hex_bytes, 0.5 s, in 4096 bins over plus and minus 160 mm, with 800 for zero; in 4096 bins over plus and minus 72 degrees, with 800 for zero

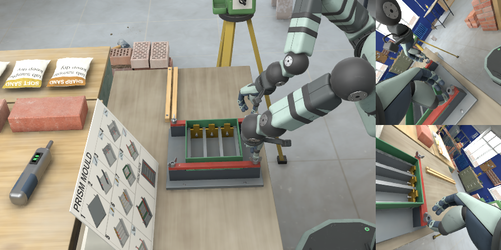R 149 957 1258, 1 100 0, -66 0 75, 20, tips 11 23 104, 20 55 105, 6 55 105, -8 34 51. L 148 957 1051, -1 100 1, -7 1 -100, 17, tips 14 -25 103, 21 -57 105, 5 -54 105, -8 -34 49. Base. Camera 1065, -3 63 78, 100 5 0

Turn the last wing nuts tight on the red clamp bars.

7F880F7F88037F71FDBBA80D7F880D8008008007FD8118148007FC80E8007E17F180C8111DABB67F280E80C8008008008007F080D8017FF82E800800800
